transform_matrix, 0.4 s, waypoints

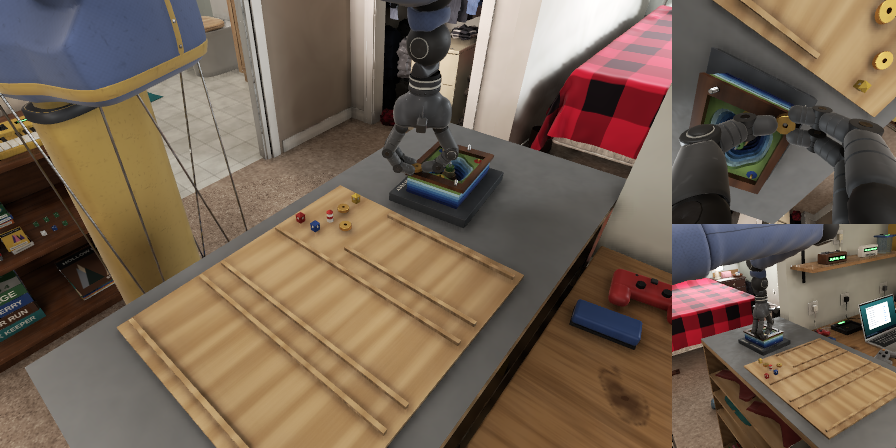R 760 56 939, 1 1 -100, -98 -19 -1, 11, tips 0 -19 158, 15 14 160, -15 14 160. Camera 953 -728 1438, -35 69 -63, 91 42 -4
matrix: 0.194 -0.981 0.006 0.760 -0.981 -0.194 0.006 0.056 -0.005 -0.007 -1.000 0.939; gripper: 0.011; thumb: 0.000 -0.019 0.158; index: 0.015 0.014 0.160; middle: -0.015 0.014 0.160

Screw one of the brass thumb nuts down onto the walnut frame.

matrix: -0.568 -0.823 0.004 0.760 -0.823 0.568 0.010 0.053 -0.010 0.002 -1.000 0.938; gripper: 0.000; thumb: 0.000 -0.012 0.155; index: 0.015 0.008 0.156; middle: -0.015 0.009 0.157
